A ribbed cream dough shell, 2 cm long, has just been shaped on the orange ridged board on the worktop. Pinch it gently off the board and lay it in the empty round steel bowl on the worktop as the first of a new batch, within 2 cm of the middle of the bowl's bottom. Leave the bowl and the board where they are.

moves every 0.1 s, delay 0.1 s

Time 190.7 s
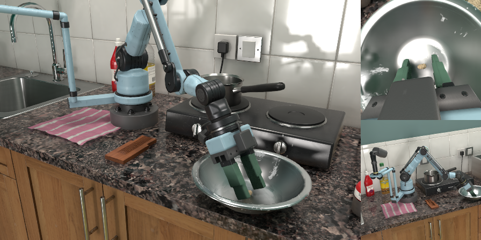C521 R534599394537584461427500432044

R500497500
R500493500
R499485501
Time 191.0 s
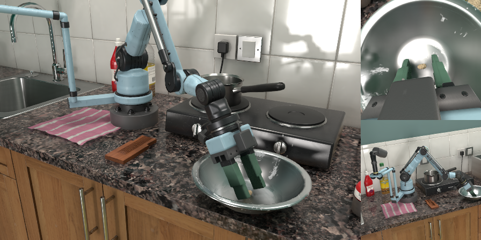C521 R534598394537584461427500432044

R499476501
R497466503
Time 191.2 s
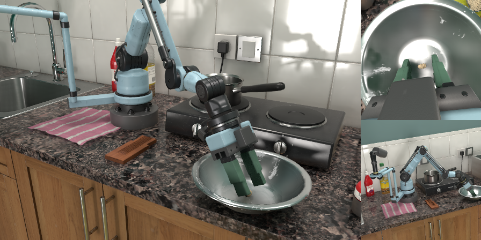C521 R534595394537584461427500432044

R495456505
R493454507
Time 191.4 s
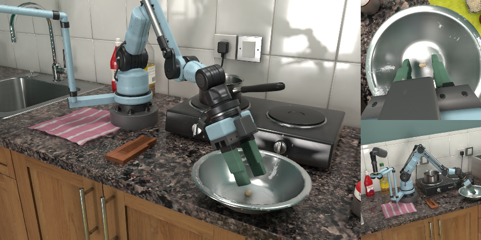C521 R533589394537584461427500432044

R491458508
R492467508
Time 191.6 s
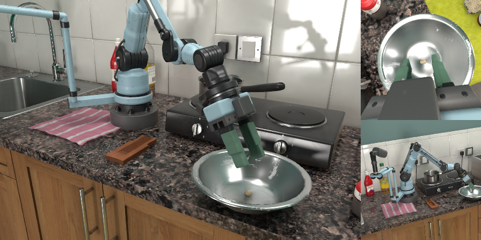C521 R532579396537584461427500432044

R493477507
R496488504
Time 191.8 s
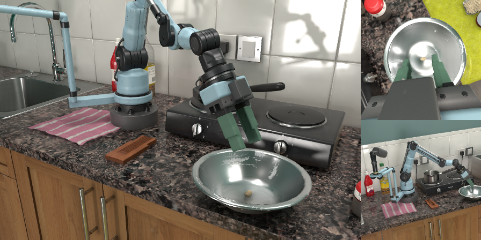C521 R530572398537584461427500432044

R498495502
hold
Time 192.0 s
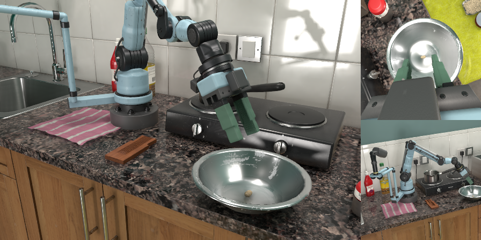C521 R529569399537584461427500432044

hold
hold
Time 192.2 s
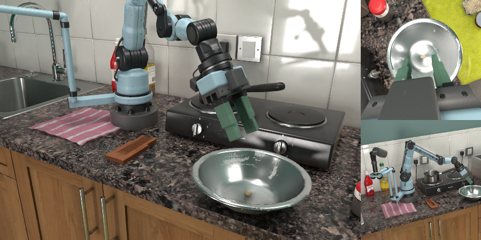C521 R529568399537584461427500432044

hold
hold
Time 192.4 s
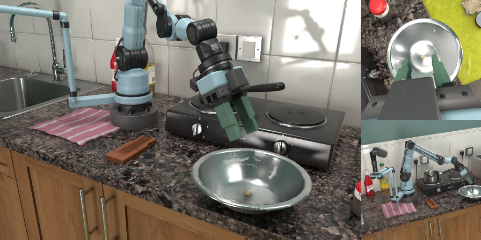C521 R529569399537584461427500432044

hold
hold
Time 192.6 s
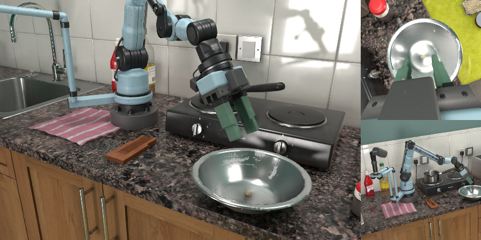C521 R529569399537584461427500432044

hold
hold
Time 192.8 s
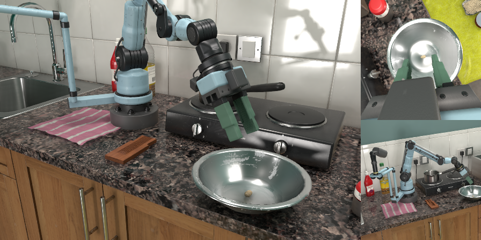C521 R529569399537584461427500432044

done
